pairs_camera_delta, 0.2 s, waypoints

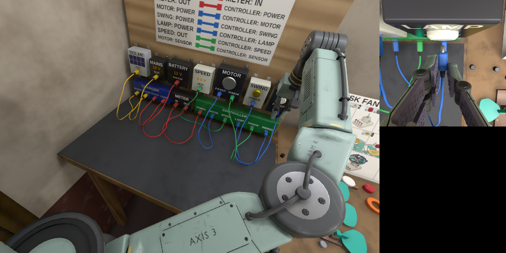R 315 -49 602, 2 55 84, 92 31 -23, 12. Base. Camera 523, 8 -73 -68

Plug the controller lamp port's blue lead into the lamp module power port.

position x=+2 y=-3 z=+5 rotation rx=+0.3 ry=-0.2 rz=-0.1 grip=-12 | base forward=+0 left=+0 turn_left=+0.0
